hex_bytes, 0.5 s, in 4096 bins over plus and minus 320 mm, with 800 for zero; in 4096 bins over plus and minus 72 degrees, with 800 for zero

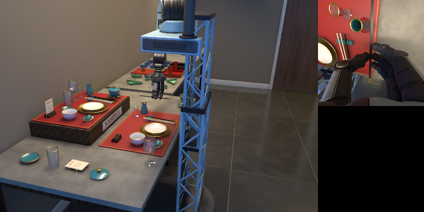R -8 695 1970, -6 98 -20, 27 21 94, 2, tips 0 -15 175, 30 10 178, 0 11 178, -30 11 178. Base. Camera 826, 1 37 93, 100 -2 0

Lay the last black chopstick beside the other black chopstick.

62C5D396E8A3809810FFC800800800800800800800800800800800800800800800
